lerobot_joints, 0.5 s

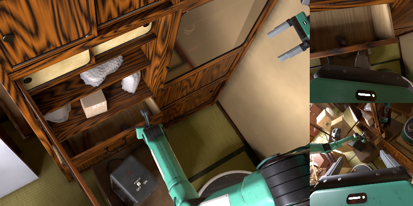R joints 35 -1 -16 115 63 -113 173, 503 10 637, -3 75 -66, 92 -24 -31, 110. L joints -1 22 -5 71 -149 43 -13, 520 418 88, 46 -6 -89, -11 -99 1, 0. Torso joints 824. Camera 35 669 1581, 36 -20 -91, -30 -95 9
{"right_j1.pos": 34.5, "right_j2.pos": -1.0, "right_j3.pos": -15.8, "right_j4.pos": 115.3, "right_j5.pos": 63.0, "right_j6.pos": -113.2, "right_j7.pos": 172.8, "right_grip.pos": 100, "left_j1.pos": -1.0, "left_j2.pos": 22.4, "left_j3.pos": -4.6, "left_j4.pos": 70.9, "left_j5.pos": -149.4, "left_j6.pos": 42.6, "left_j7.pos": -13.5, "left_grip.pos": 0, "t1.pos": 824.0}

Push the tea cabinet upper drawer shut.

{"right_j1.pos": 34.5, "right_j2.pos": -1.0, "right_j3.pos": -15.8, "right_j4.pos": 115.2, "right_j5.pos": 63.0, "right_j6.pos": -113.2, "right_j7.pos": 172.7, "right_grip.pos": 100, "left_j1.pos": 6.0, "left_j2.pos": 22.5, "left_j3.pos": -6.3, "left_j4.pos": 61.1, "left_j5.pos": -142.9, "left_j6.pos": 35.0, "left_j7.pos": -20.2, "left_grip.pos": 0, "t1.pos": 824.0}
